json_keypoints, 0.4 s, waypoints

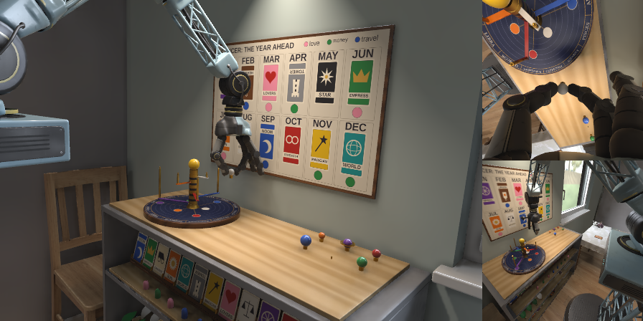R 746 -70 1077, 0 -1 -100, 86 -52 0, 16, tips 0 -21 176, 30 94 176, 0 19 178, -30 95 177. Camera -181 -782 1301, 80 58 -16, 59 -80 5
{"arm": {"points": [745.6, -69.4, 1196.6, 729.9, -60.5, 1076.6, 761.1, -79.5, 1076.7], "thumb": [0.0, -20.8, 175.6], "index": [30.3, 94.4, 176.4], "middle": [0.0, 19.0, 178.0], "ring": [-30.3, 94.7, 176.6]}}

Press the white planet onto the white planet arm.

{"arm": {"points": [755.0, 22.9, 1223.8, 744.5, 26.0, 1103.8, 765.5, 19.8, 1103.8], "thumb": [0.0, -10.5, 172.0], "index": [30.3, 94.3, 175.8], "middle": [0.0, 4.9, 172.9], "ring": [-30.3, 95.3, 176.1]}}
